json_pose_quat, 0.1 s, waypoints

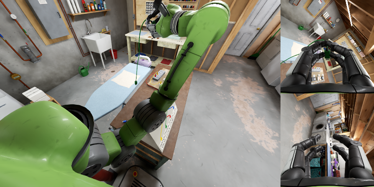R 579 -538 563, 90 -42 -11, 0 -24 97, 30, tips 18 -23 147, 18 23 147, -18 23 147, -18 -23 147. L 569 231 703, 57 81 -10, 57 -31 76, 0, tips 19 4 146, 18 -5 147, -18 -13 145, -18 14 146. Base. Head 29 46. Camera 104 36 777, 61 33 -72, 48 -88 0
{"right": {"position": [0.579, -0.538, 0.563], "rotation": [0.519, 0.667, 0.329, 0.421], "gripper": 0.030, "thumb": [0.018, -0.023, 0.147], "index": [0.018, 0.023, 0.147], "middle": [-0.018, 0.023, 0.147], "ring": [-0.018, -0.023, 0.147]}, "left": {"position": [0.569, 0.231, 0.703], "rotation": [0.030, -0.453, -0.586, -0.671], "gripper": 0.000, "thumb": [0.019, 0.004, 0.146], "index": [0.018, -0.005, 0.147], "middle": [-0.018, -0.013, 0.145], "ring": [-0.018, 0.014, 0.146]}, "base": [0.000, 0.000, 0.000], "head": [0.500, 0.802]}

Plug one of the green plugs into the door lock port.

{"right": {"position": [0.579, -0.537, 0.563], "rotation": [0.517, 0.668, 0.330, 0.420], "gripper": 0.029, "thumb": [0.018, -0.023, 0.146], "index": [0.018, 0.022, 0.146], "middle": [-0.018, 0.022, 0.146]}, "left": {"position": [0.569, 0.231, 0.706], "rotation": [0.030, -0.452, -0.585, -0.673], "gripper": 0.001, "thumb": [0.019, -0.027, 0.125], "index": [0.018, 0.038, 0.113], "middle": [-0.018, 0.028, 0.117], "ring": [-0.018, -0.028, 0.117]}, "head": [0.495, 0.802]}
